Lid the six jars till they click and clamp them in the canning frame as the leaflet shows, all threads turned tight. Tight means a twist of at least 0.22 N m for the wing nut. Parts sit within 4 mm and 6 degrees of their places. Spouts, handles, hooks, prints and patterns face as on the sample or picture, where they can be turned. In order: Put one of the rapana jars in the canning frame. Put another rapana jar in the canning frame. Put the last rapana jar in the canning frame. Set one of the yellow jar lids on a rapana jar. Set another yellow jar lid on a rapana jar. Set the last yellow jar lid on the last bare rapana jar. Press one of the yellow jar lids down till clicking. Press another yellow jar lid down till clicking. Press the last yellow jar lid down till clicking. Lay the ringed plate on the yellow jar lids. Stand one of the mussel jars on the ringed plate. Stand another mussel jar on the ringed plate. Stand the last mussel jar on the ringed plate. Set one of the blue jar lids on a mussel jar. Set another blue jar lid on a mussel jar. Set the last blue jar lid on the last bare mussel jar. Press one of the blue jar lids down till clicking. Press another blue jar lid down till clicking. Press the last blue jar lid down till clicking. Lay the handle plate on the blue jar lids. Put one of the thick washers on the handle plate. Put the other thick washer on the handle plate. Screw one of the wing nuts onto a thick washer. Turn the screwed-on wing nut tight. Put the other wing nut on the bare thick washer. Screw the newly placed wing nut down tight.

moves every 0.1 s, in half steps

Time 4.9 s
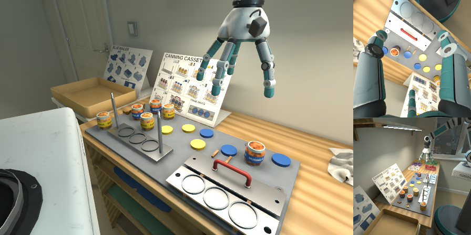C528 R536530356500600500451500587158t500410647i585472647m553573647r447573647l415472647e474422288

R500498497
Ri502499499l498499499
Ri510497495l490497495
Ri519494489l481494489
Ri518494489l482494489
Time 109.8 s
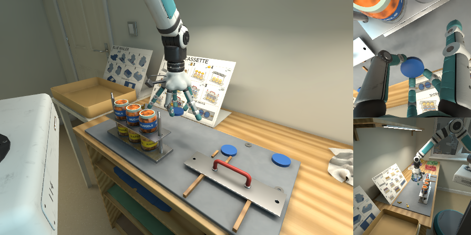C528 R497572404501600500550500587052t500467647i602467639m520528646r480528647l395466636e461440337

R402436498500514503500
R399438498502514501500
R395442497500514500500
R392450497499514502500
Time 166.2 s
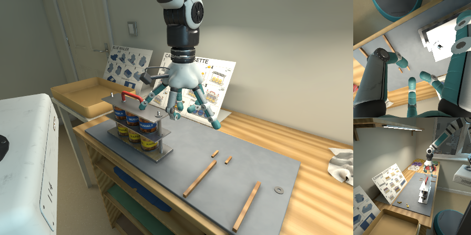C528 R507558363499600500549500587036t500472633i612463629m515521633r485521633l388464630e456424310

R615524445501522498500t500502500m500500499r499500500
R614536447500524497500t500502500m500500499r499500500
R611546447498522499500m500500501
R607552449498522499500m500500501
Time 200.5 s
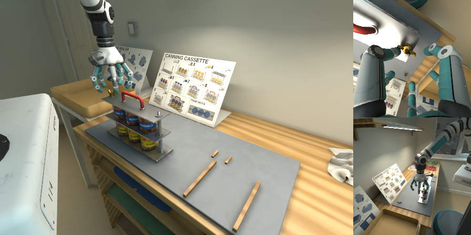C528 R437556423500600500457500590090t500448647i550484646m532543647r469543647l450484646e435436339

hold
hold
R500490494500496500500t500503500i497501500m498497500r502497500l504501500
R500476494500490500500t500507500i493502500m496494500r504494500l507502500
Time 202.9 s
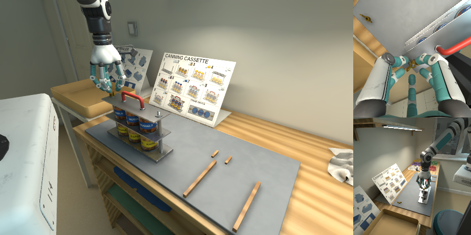C528 R439554413500600500438500422038t500473647i525492647m516522647r484522646l474492646e435430331

R500526497
R500518497
R500510497
hold
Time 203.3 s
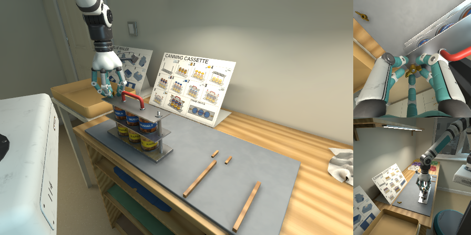C528 R439559413500600500439500421038t500473647i525492647m516522647r484522646l474492646e435432333

hold
Rt500501500
Rt500504500i496501500m498497500r502497500l503501500
Rt500505500i495501500m497496500r503496500l504501500
Rt500505500i495502500m497496500l504501500
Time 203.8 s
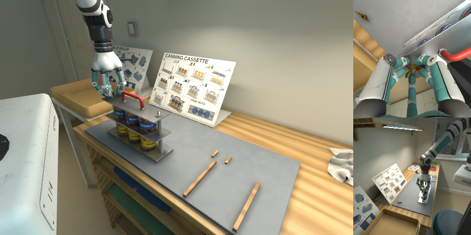C528 R439559413500600500439500421031t500477647i522493647m514519647r486519647l477493646e435432333

Rt500505500i495502500m497496500r503496500l504501500
Rt500505500i495502500m497496500r503496500l504501500
Rt500505500i495502500m497496500r503496500l504502500
Rt500505500i495502500m497495500r503496500l504502500
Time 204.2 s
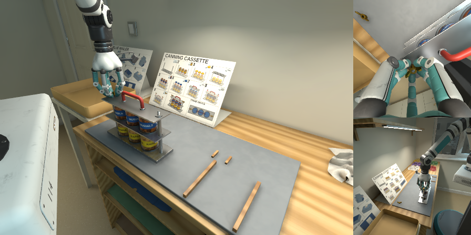C528 R439559413500600500439500421021t500483647i517495647m511516647r488516647l481494647e435432333

Rt500505500i494502500m500499500r501500500l505502500
Rt500505500i494502500m500500499l505502500
Rt500505500i494502499r500500499l506502500
Rt500506499i493502499l506502499
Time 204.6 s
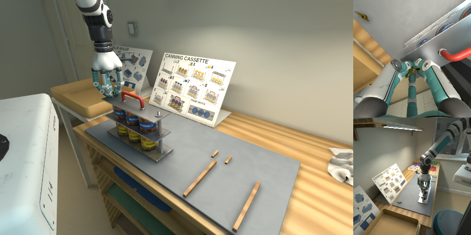C528 R439559413500600500439500421018t500488647i513496648m512516647r488516647l486495647e435432333

Rt500506500i498500499l506502500
Rt500501499l506503499
Rt500502499i495501498m499499499r501498499l503501498
Rt500510494i483505491m492489493r508489493l514505491
Rt500518489i474508483m486481486r514481486l523508483
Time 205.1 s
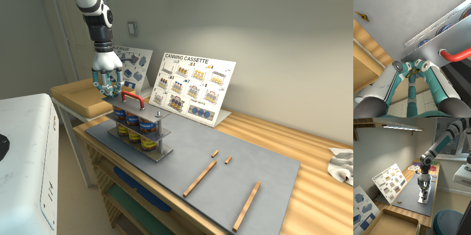C528 R439559413500600500439500421015t500491647i511497648m511515646r488515646l488496647e435432333

Rt500521485i469510476m483477481r517477481l528510477
Rt500521485i469509475m483477481r518477480l529509477
R498498496500514500500r519478481
R500496494500536500500t500520486i470508476l528508478
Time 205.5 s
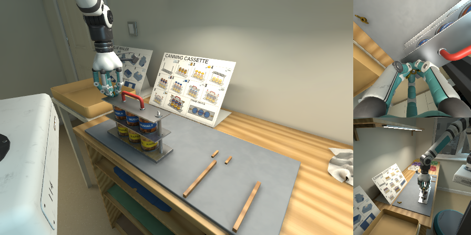C528 R439559413500600500433500426013t500492646i510497647m511514646r489514646l489497646e435432334

R500498494500562500500
R501498493500582500500
R499498492500590500500i470510476m480480482r517476481l529507478
R499498492500594500500m479481482r516476481l529506478
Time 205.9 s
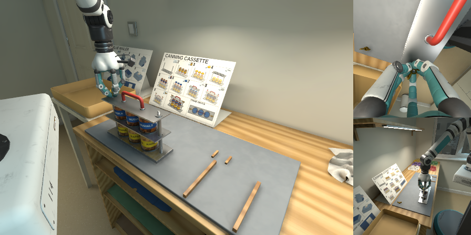C528 R439559412501600500403501477013t500492646i510496647m513512646r491516646l489498647e435432333

R499498492500596500500m478482482l529505478
R499496492500596500500r515475481l530504478
R497496492500594500500m476483482r514475481
R495496493502594501500i474514478m476485482
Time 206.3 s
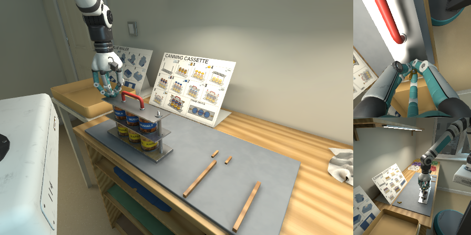C528 R439559412501600500411501545014t500492646i507492646m515508645r494518646l490497646e435431333

R495496493502594501500i473514477m479482481r513473480l527509478
R494496492500596500500
R492496494499586502500r511472481l526507479
R491496495499570502500m476485482
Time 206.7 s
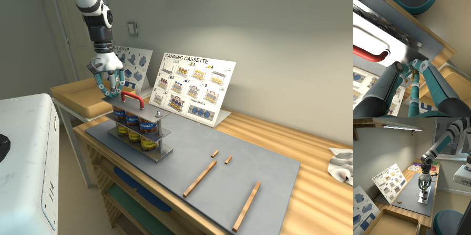C528 R439559411500600500456500590015t500493645i507493646m518506644r497521645l492499645e435431332

R494496498500546500500r509471481
R493496499500522500500l524506481
Rm475486483r506469481l523505482
Ri473515477l522506483
Rt500518487i474513478m477485483r507470481l521506483
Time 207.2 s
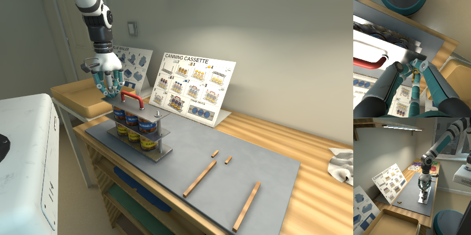C528 R439559411499600500469500595015t500494645i507492646m518505644r499522645l493499644e435431332

Rt500509495i487508491m489492493r505486493l511503493
Rt500499500i499500500m499500500r500500501l500501500
Ri501500500m500501500r500501500l499500500
Rr499501500
Rt500500499i500502499m500501499l500499499
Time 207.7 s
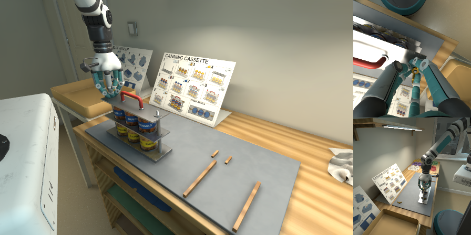C528 R438559411500600500470500595019t500491646i510489647m519507645r499523646l491499645e435431332

Rt500499499i500503499m501501500r498501500l500499499
Rt500495499i504502499m502505500r495503500l496498499
Rt500489500i509501499m501512501r490506500l491496501
Rt500486501i511501499m500515502r483506500l488494502
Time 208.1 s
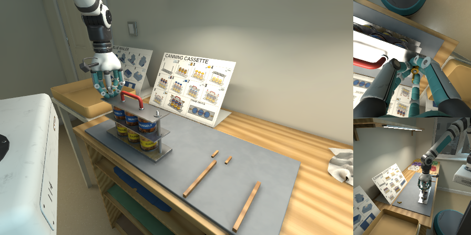C528 R438559411500600499470501595026t500487645i514487647m520511645r495526645l487498644e435431332

Ri511501500m499512502r483505501
Rt500494501i510503500m498506501r485503500l494497501
Ri508504500m498502500r492499500l497498500
R501482498i504506499m497500500r501496500l498499500
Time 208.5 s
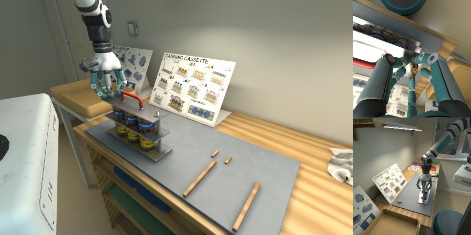C528 R438559411500600500470500595045t500476647i525489646m518523646r477530646l478493646e435431332

R501460498i499503500m498499500r505495501
R510454522500506500500m498498500r506495501
R522462561500514500500i496500500m498498500
R530496588500518500500r503497500
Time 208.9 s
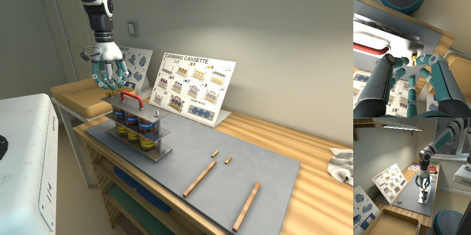C528 R440551417500600500475500597038t500475647i525492646m516521646r482525647l476492646e436431333

R533540597500520500500r502497500
R533572594500520500500r502497500
R533582591501520498500r502497500
R531584590503520500500
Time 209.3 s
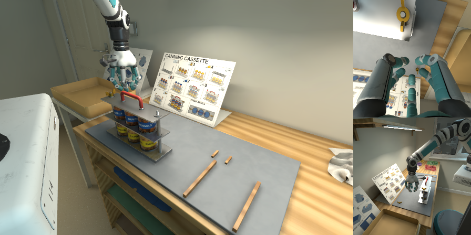C528 R448564439500600499490501599035t500475647i524492646m515521646r484521647l476492646e439448352

R531586590503520500500
R530582586503518500500
R526574577503518500500
R521562565503516500500
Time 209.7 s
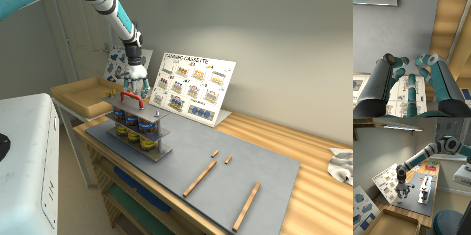C528 R454581458499600499504501600034t500476647i524492646m515521646r485520647l476492646e443474367

R517546548501510498500
R511530530501506498500
R504512511
hold
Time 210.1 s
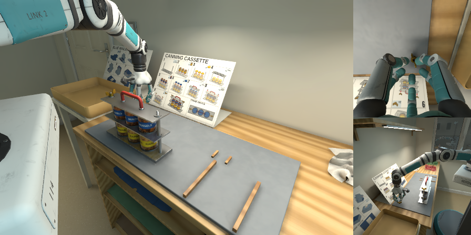C528 R457589466500600499510501600034t500475647i524492646m515521646r485520647l476492646e444490371

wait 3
R500498497
hold
R498496496
hold
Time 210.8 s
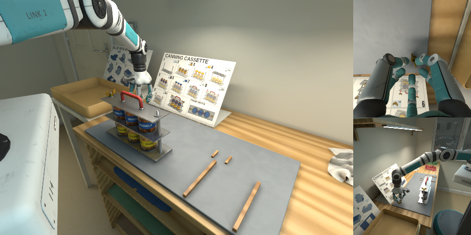C528 R457589465500600499510501600034t500475647i524492646m515521646r485520647l476492646e444490371

hold
hold
R500518497
R498540496
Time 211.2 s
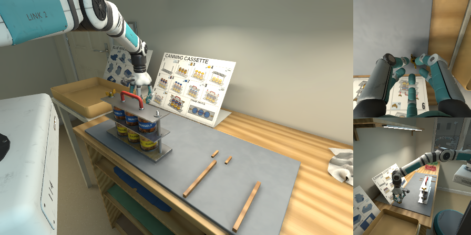C528 R456592465500600499510501600034t500476647i524492646m515521646r485520647l476492646e444491371

R498546496
R500538497503500500500
R500520497
R498504496
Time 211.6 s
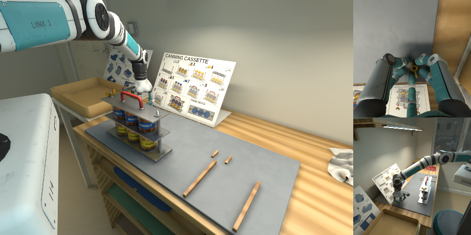C528 R456599466500600500510500600034t500475647i524492646m515521646r485520647l476492646e444496372

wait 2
Rt500502500m499499500r501499500l501500500
Rt500505500i496501500m497496500r503496500l504501500
hold
Rt500505500m497496500r503496500l504502500
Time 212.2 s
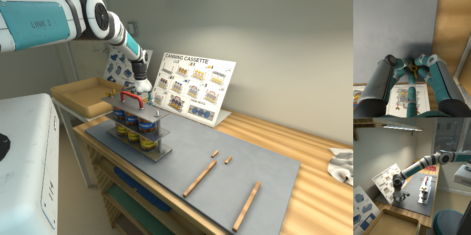C528 R456599466500600500510500600027t500479647i521493646m513518647r487518647l479493647e444496372

Rt500505500i496502500m497496500r504496500l505502500
Rt500505500i496502501m497496500r504496500
Rt500505500m497496500r504495500l505501500
Rt500505500i501500500m500499500r504495500l505501500
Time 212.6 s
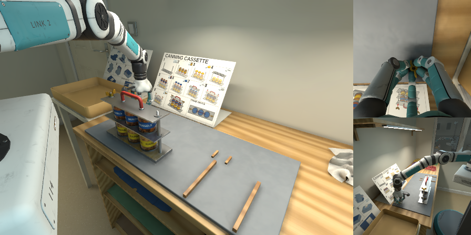C528 R456599466500600500510500600018t500485647i519494648m511515647r490514647l483495647e444496372

Rt500506499i501500499r504494499l505502500
Rt500501499m500500499r505494499l505502500
Rr505494499l505502500
Rr501498499l506502500
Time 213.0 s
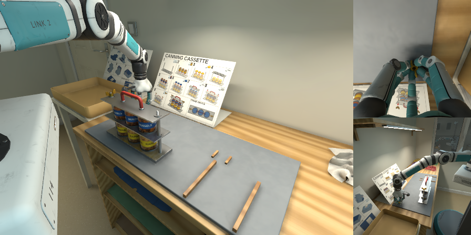C528 R456598466500600500510500600015t500486647i520494647m511516647r493510649l488496647e444496372

Rr501499498l507502500
Rl508503501
R498500496t500504498i495502498m497495498r506492496l506502496
Rt500507496i490503495m494491495r508488493l510504491
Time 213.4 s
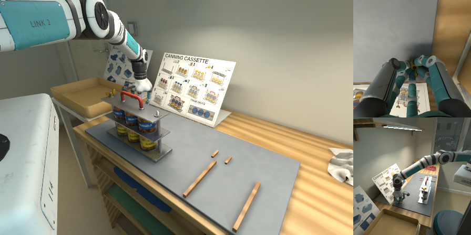C528 R457598466500600500510500600014t500486647i521494647m511516647r494510647l492497650e444496372

R500500494t500509495i486504493m491488493r510485491l513505488
R502482486m492489493l512505490
R506462474
R512446455i487505493
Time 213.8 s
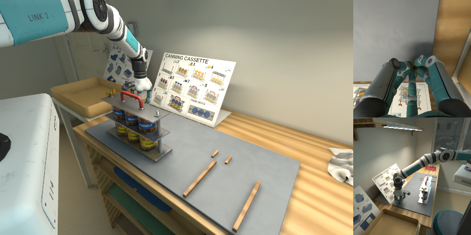C528 R457595463500600500510500600010t500487646i520493647m510514646r495508647l492497647e445489371

R519442435
R526438417m494490494
R531438405
R532436398
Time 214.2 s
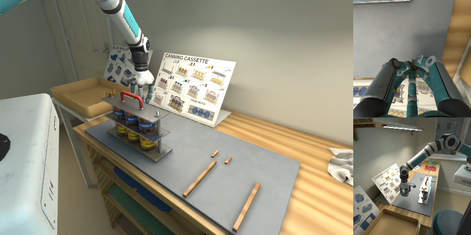C528 R463582447500600501510499600010t500487646i520493647m510514646r495508647l492497647e447464361

R531436395
R531436395
R531438395
R533438397
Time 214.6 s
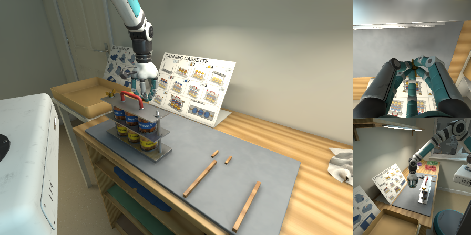C528 R470569424500600501510499600010t500487646i520493647m510514646r495508647l492497647e449443345

R533438397
R533436397
R533436397
R533438397i487506493m495489494
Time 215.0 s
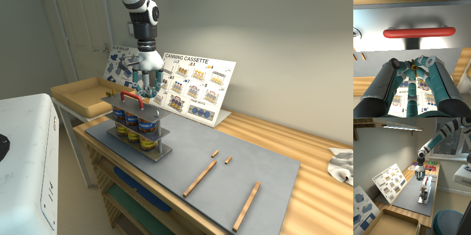C528 R477556402500600501510499600010t500487646i520493647m510514646r495508647l492497647e449429326

R533442394
R533466394
R533498397
R529516414
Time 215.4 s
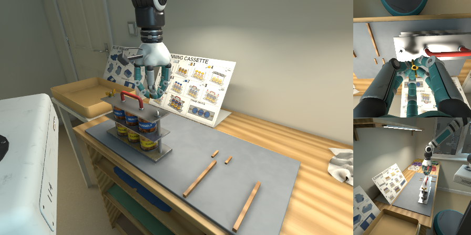C528 R484549380500600501510499600010t500487646i520493647m510514646r495508647l492497647e447422310

R519518440
R510512469
R503506487
hold
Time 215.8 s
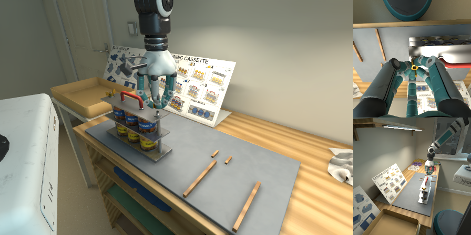C528 R487552372500600500510500600010t500487646i520493647m510514646r495508647l492497647e447421307

hold
hold
R501508498
R503518497
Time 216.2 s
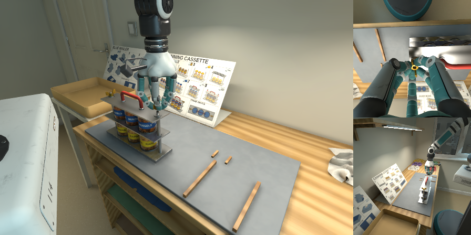C528 R487554372500600500510500600010t500487646i520493647m510514646r495508647l492497647e448421308

R503520497m495489494
R501514498
R498508499i488506493
hold
